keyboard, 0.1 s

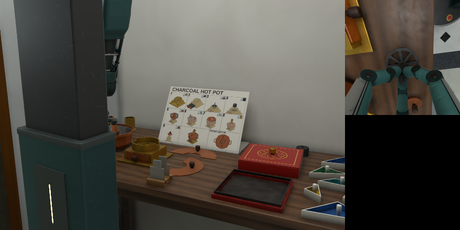R -301 457 1378, 0 100 0, -91 0 -42, 5, tips 0 -11 151, 9 5 150, -9 5 150. Base. Camera 542, 0 23 97, 100 0 0

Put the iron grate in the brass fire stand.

> d17 r13 w8 x5
